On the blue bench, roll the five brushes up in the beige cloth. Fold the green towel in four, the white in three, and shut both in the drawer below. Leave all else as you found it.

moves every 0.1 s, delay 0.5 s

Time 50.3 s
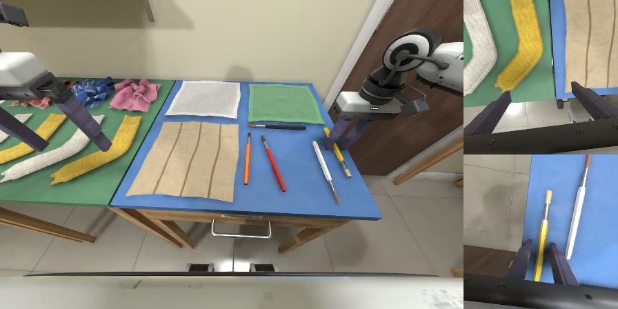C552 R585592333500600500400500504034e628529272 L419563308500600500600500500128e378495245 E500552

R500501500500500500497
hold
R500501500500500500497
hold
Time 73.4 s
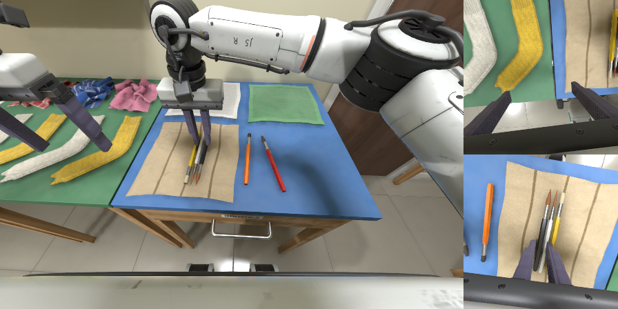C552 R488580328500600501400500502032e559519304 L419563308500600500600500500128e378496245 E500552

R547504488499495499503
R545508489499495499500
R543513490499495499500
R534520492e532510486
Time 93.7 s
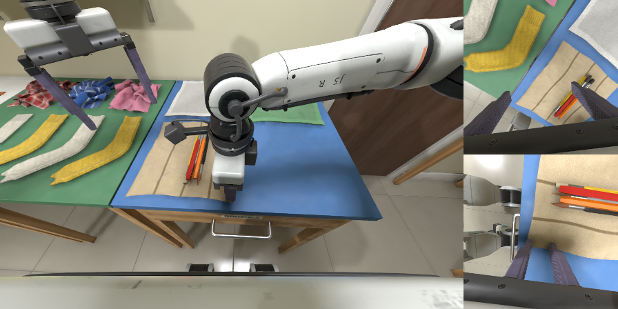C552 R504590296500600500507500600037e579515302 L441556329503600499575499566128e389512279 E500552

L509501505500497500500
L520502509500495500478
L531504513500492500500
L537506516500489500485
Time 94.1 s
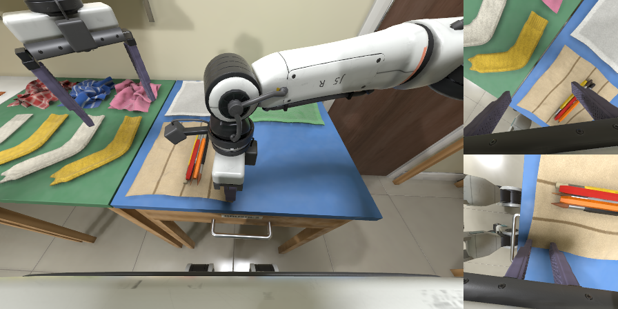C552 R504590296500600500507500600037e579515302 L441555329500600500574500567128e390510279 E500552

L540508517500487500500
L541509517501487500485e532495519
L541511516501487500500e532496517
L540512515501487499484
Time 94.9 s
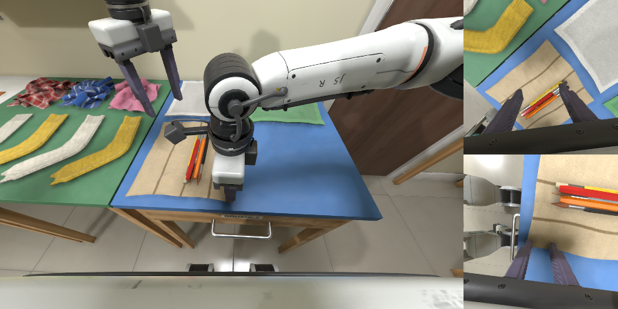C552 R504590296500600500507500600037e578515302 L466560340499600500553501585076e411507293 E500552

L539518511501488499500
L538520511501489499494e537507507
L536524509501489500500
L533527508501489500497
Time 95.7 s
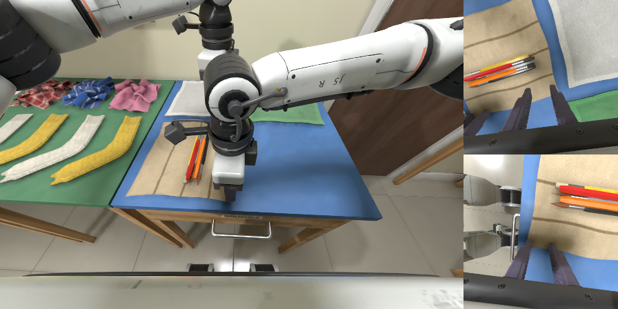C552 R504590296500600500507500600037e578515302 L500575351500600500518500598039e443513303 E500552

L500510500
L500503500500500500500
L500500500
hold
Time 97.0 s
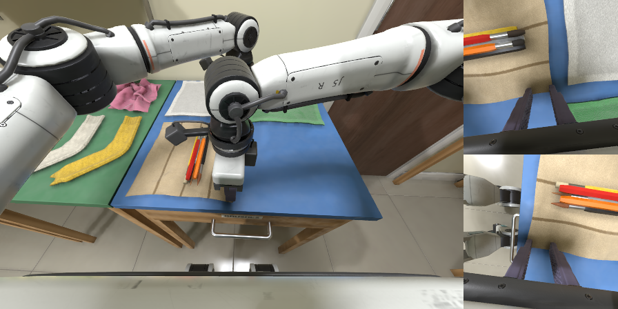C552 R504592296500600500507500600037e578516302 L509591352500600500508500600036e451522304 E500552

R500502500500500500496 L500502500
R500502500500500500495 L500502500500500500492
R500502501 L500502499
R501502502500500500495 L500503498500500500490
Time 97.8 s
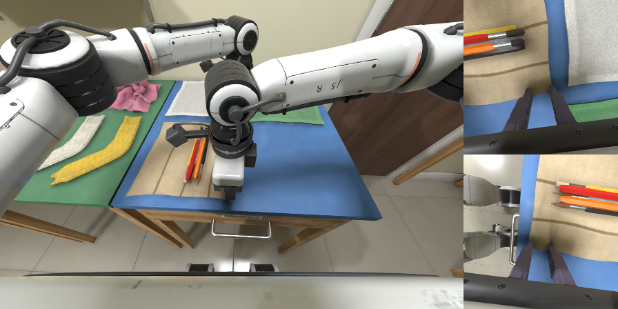C552 R504592297500600500507500600029e578516302 L509592352500600500508500600036e451523305 E500552

R501502503 L500503498500500500496
R501503502500500500495 L500503498500500500492
R501503503 L500503498
R501503503499500500497 L499503498500500500497
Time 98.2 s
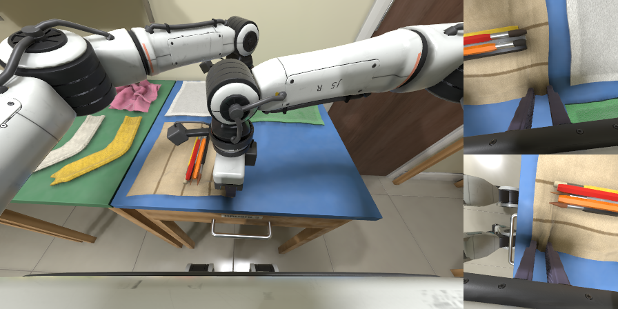C552 R504592298499600501507500600019e579516302 L509592351500600500508500600019e450523305 E500552

R501503503 L499503497
R501502502500500499495 L500503497
R501502503 L500504497
R500503503500500500500 L500503497
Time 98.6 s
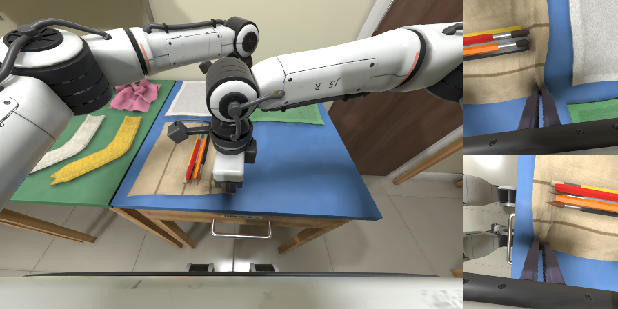C552 R504592299500600501507499600009e579516302 L509592350500600500508500600007e449522305 E500552

hold
R500502502
hold
L500504499
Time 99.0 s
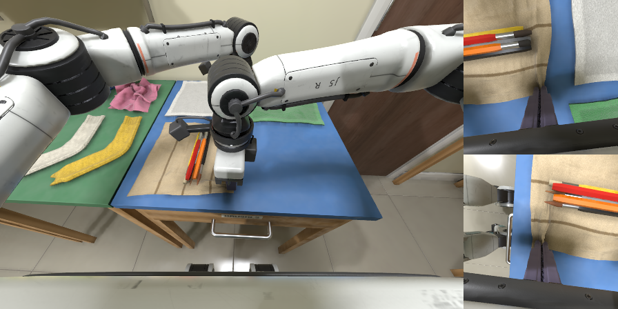C552 R504592300500600500507500600002e579516302 L508592349500600501508499600002e448522305 E500552

hold
hold
R500499501 L498500499499500499500
R498496501 L497496499499500497500
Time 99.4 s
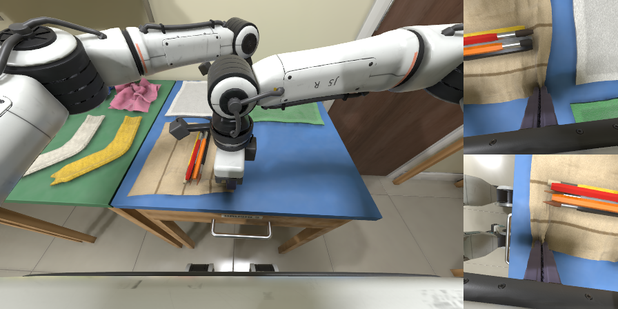C552 R504592300500600500507500600002e579517302 L508592349500600501508499600002e447522305 E500552

R496491500 L496491500499500496500
R495488500 L495486500499500495500
R494487500 L494485501500500494500
R493487500 L493486501500500493500
R493488500 L492487500499500493500
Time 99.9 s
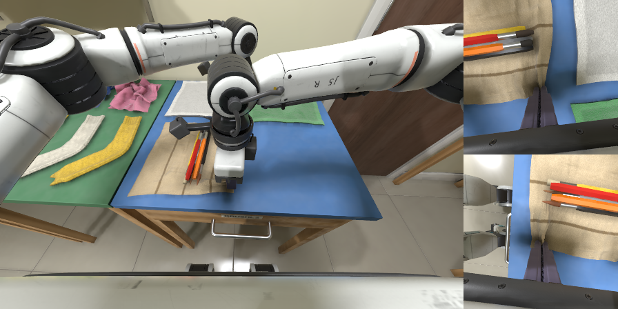C552 R504591300500600500507500600002e579516302 L508592348502600500508500600002e445522304 E500552

R492489501 L492488500499500492500
R491490501 L491489501499500492500
R490491500500500499500 L490490501499500491500
R490492500 L489491500499500491500
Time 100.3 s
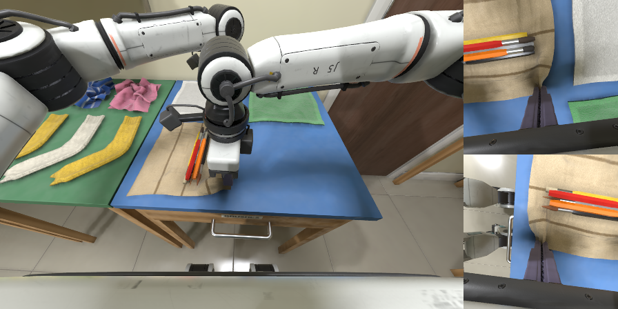C552 R501586300500600500507500600002e576514302 L505586349511599499508500600002e438521304 E500552

R489492501500500498500 L488492500500499491500
R488494501 L488494500500500491500
R487495500500500498500 L487495501499500491500
R489496501500500498500 L488495501499500492500
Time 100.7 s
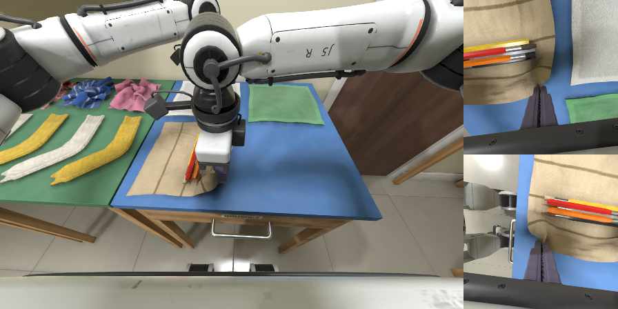C552 R498581300500600500507500600002e572511302 L501581349523597498508500600002e428521303 E500552

R490497501500500498500 L489496500499500494500
R492498500 L492498500500500495500e486502494
R494499500 L494499501500500496500
hold
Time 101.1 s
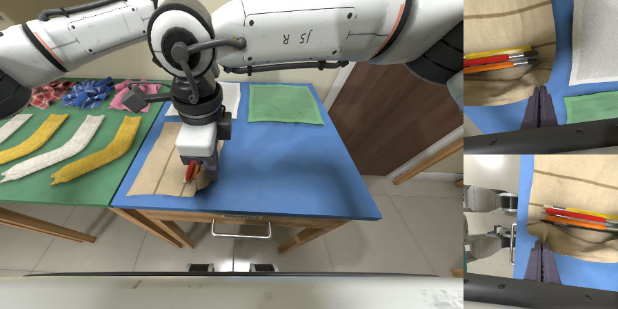C552 R492578301503600500507500600002e565510302 L496578349536593498508499600002e417524300 E500552

hold
hold
hold
R500500500500500499500
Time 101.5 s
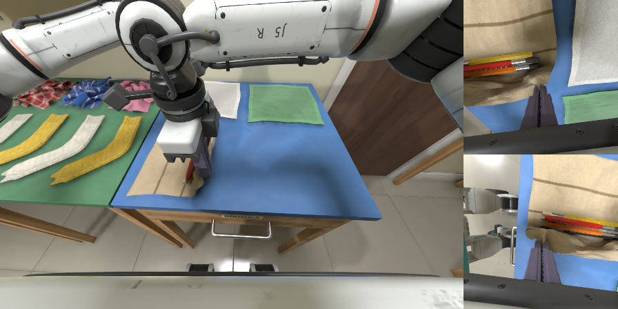C552 R489578301505600500507500600002e561509301 L492577349543590498507499600002e411526297 E500552

R499500500
R497500500 L497500500500500498500
R494500500500500499500 L493500500500500495500
R490501500 L489500500500500492500
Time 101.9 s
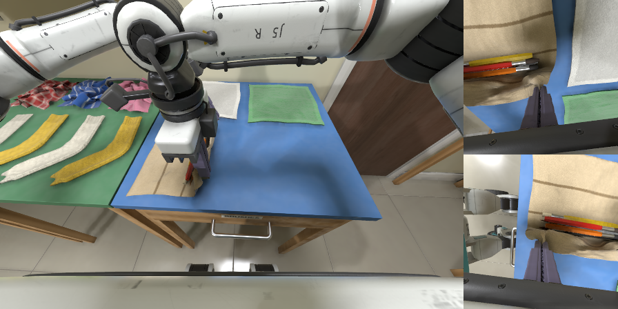C552 R489578301505600500507500600002e561509301 L492577349544590497508499600002e411526297 E500552

R488501501500500498500 L487499500500500491500
R487501501500500498500 L487499501500500490500
R487501500500500498500 L487500501499500489500
R487501500500500498500 L487500501499500489500
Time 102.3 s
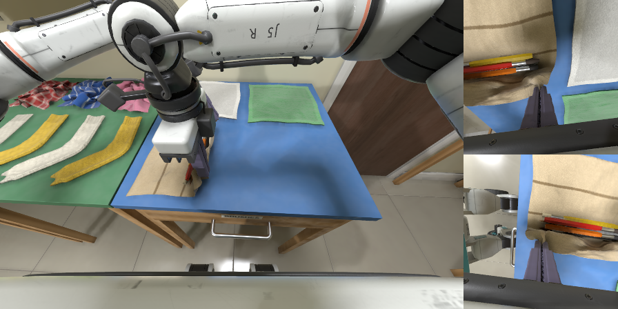C552 R487578301506600500507500600002e558509301 L490576349547588498507499600002e408527296 E500552

R487502501500501497500 L487500501500500489500
R487503501500501497500 L488503501500500490500
R488505500500500497500 L488505500499500490500
R490507501500499497500 L489508500499500490500
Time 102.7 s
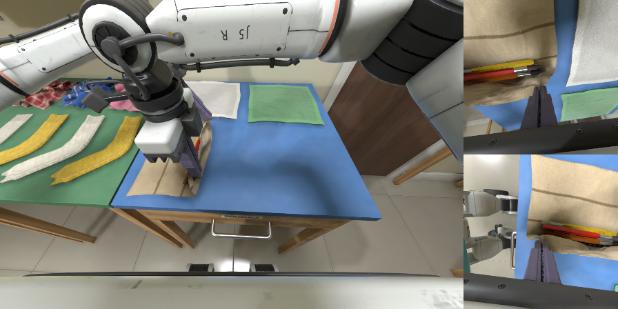C552 R482578301509600500507500600002e551509300 L485576349559580497507498600002e400533292 E500552

R491508501500500497500e484510497 L490509501500500491500
R494505500 L491509501500500492500
R497502500 L492508500500500493500
L496505500500500496500
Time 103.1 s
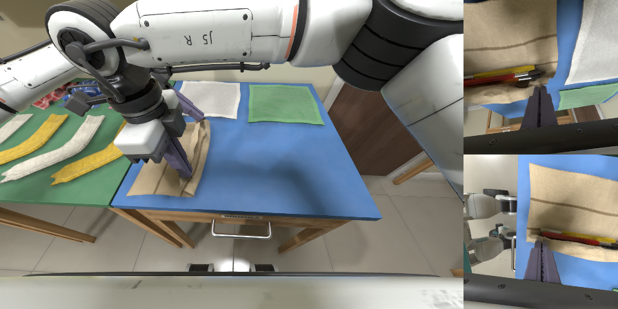C552 R476579301514599499508500600002e542510298 L480577350571570497507498600002e395539287 E500552

R500500500
hold
hold
R499501500500500501500 L499502499500500499500
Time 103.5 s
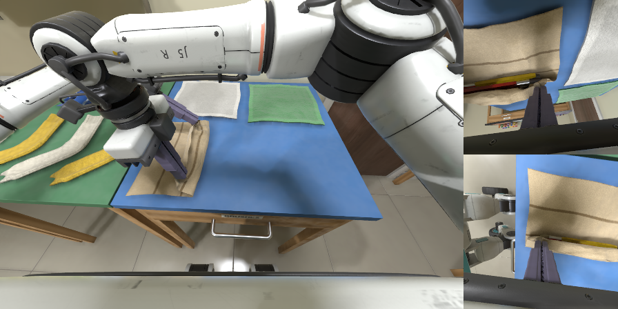C552 R474581302517599499508500600002e537513298 L476581350580560497507497600002e392545284 E500552

R498502500500500502500 L498503499499500498500
R497503500500499504500 L497504500499500497500
R496504500500499505500 L496504501500500496500
R496504500500500505500 L496504500500500496500
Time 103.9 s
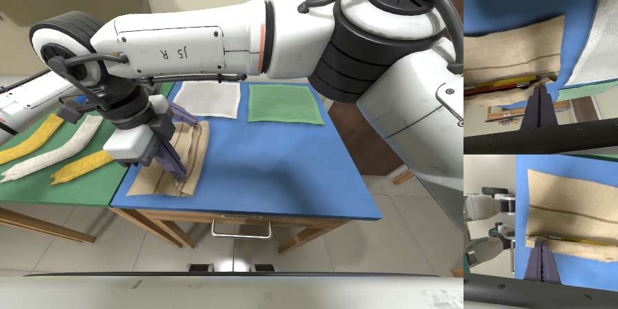C552 R474581302517599499508500600002e537513298 L475581350580560497506497600002e392545283 E500552

R495504500500500505500 L496504500500500496500
R496504500500500505500 L496504500499500496500
R496504500500500505500 L496504500499500497500
R497503500500500504500 L498503500500500498500
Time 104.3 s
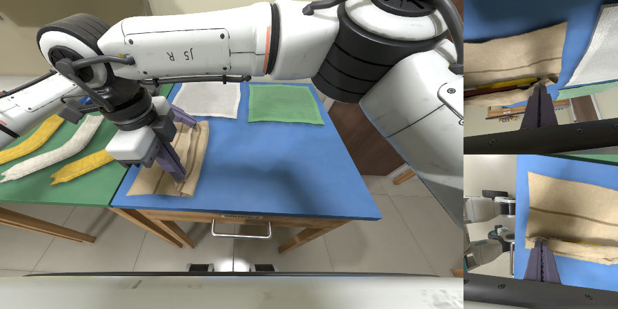C552 R473583302512599499507500600002e540514299 L474583350583556496506497600002e391547282 E500552

L499502500500500498500
R499501500500500501500 L499501500
hold
R500500500
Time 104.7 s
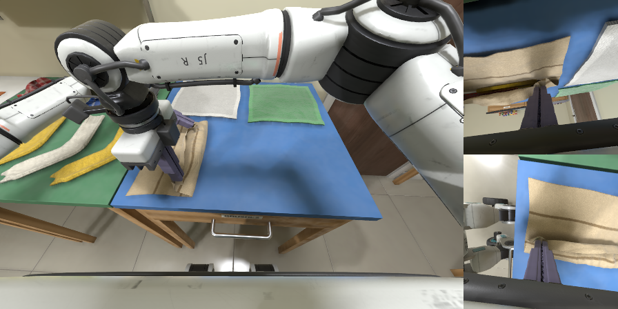C552 R471584302504600500507500600002e543515300 L472584350586551496506498600002e391550281 E500552

hold
R500500500500500500510 L500500501500500500507
R500500499500500500508 L500501502
R499501498500500500516 L499501502501501500516
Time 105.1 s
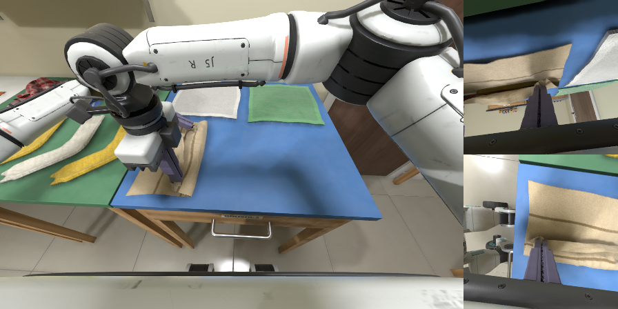C552 R470585302502600500507500600002e544515300 L472585350587550496506498600002e391551281 E500552

R499501497 L499502503e502497503
R499502497500500500515 L499502504500500500525
R499501497 L499502503
R499501497500500500527 L499502503500500500509
R499501497 L499502503
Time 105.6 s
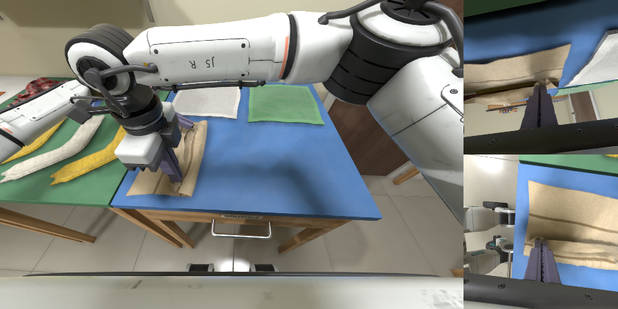C552 R470585301502600500507500600006e544515300 L472585350587550496506498600002e391551282 E500552

R499502497 L500502503
hold
hold
hold
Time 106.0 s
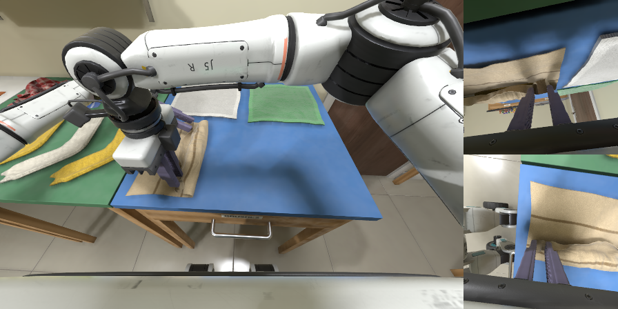C552 R470585300502600500507500600036e543515300 L471586352587550496507497600035e392550283 E500552

hold
hold
R497501500501500502500 L495499501500500503500
R493502500501500505500 L490497501501499506500
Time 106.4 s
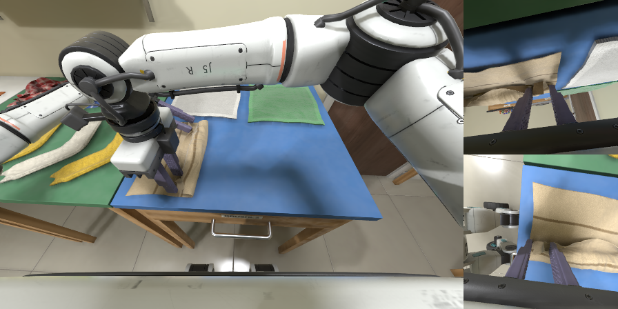C552 R469586299502600500507500600037e543516300 L471587353587550496507497600036e393550283 E500552

R490502501500500507500 L485496501501499509500
R487503501500500508500 L483496501500500511500
R485503501501500509500 L483496501500500512500
R485501500501500510500 L483497501501500512500
R485499500500500510500 L483498501501500512500
R485499501500500510500 L484498502500500512500
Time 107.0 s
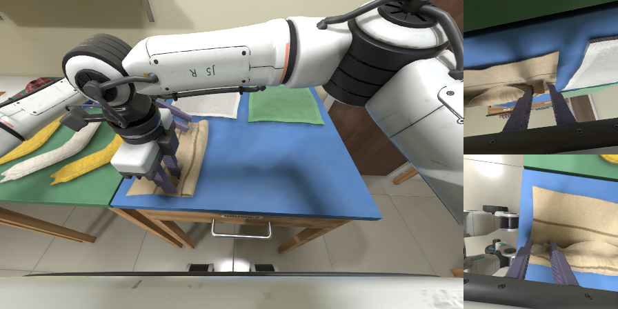C552 R467587299496600500507500600037e545517301 L467586353582556497506497600036e392547283 E500552

R484498500500500510500 L485498501500500512500
R484497500501500510500 L485498501500500512500
R483498501501500509500 L486499501501500512500
R483498501500500509500 L487500502501500512500
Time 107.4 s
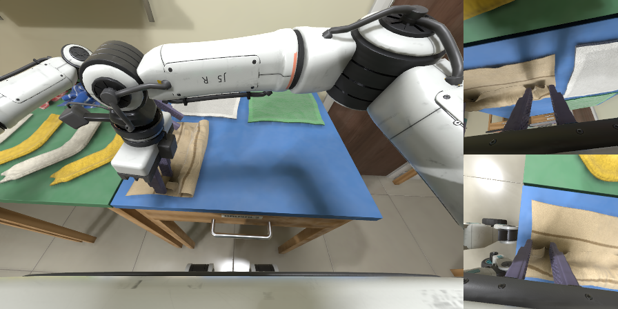C552 R460587299482598501507500600037e548519302 L460584354571570497507497600036e391541283 E500552

R482498500500500509500 L488501502500500512500
R481498500500500509500 L489502502500500512500
R480500500501500508500 L489504501500500512500e505488504
R481502501501500506500 L490505501501500512500
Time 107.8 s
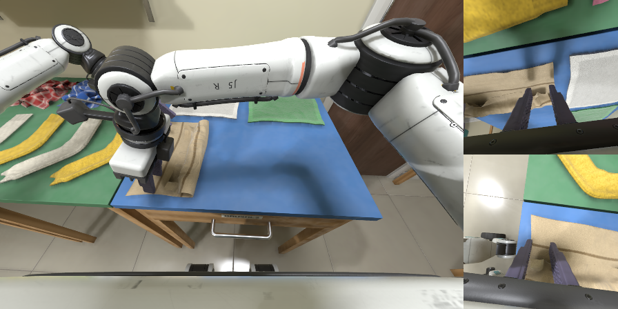C552 R453586300468595502507500600037e550522303 L453584354557582498507498600036e391536285 E500552

R484504501500500505500 L493507501501500510500
R487505501500500505500 L495509501500500508500
R492506500500500504500 L498509501
R497507499 L500508500
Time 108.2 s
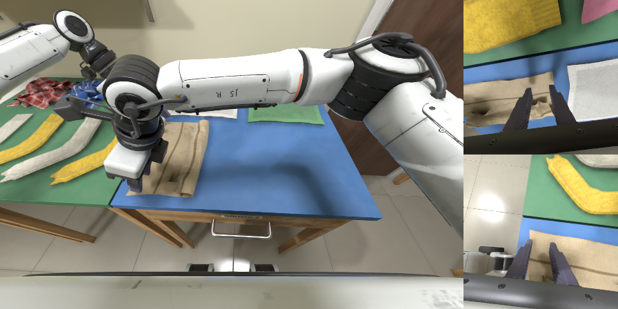C552 R445586300456590502507501600037e550525303 L448585355542591498507499600036e393532286 E500552

L500506500
R500501501 L500502500
hold
hold
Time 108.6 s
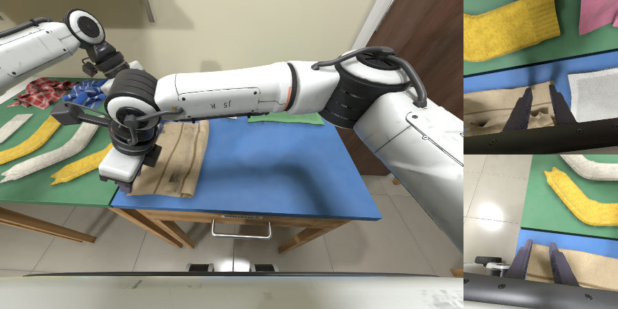C552 R439588300450587502507501600037e548528303 L446588355531595499507499600036e395531288 E500552

hold
R500503500 L503503500
R499505501 L506507500
R499505501 L505507500
L502504500
R499502499 L501503499
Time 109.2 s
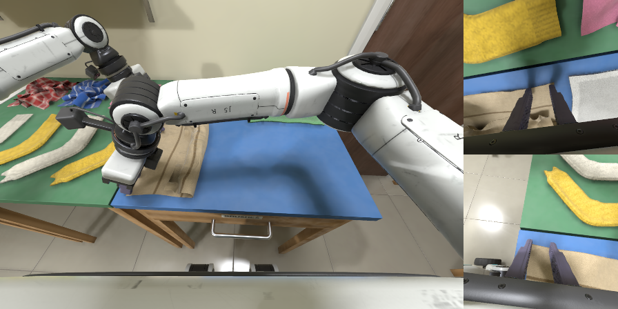C552 R439589300450587502507501600037e548529303 L446590355531595499507499600036e395531288 E500552

R499502500500500500497 L501504500
R500502500500500500509
R500502500500500500490
R499503500500500500509
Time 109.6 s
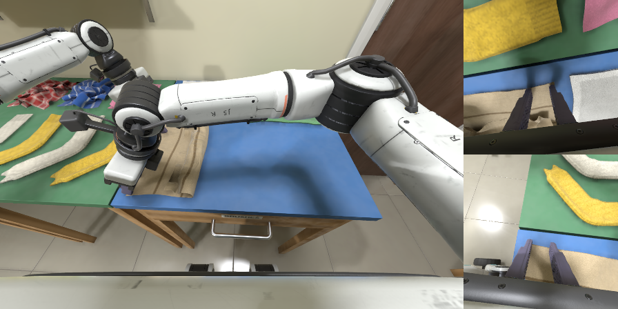C552 R439591301450587502507501600037e548530303 L448592355531595499507499600036e395532288 E500552

R499503500500500500493 L500504499500500501492
R500503501
R500503502499500499490 L500504498500500500490
R500504503 L500504497
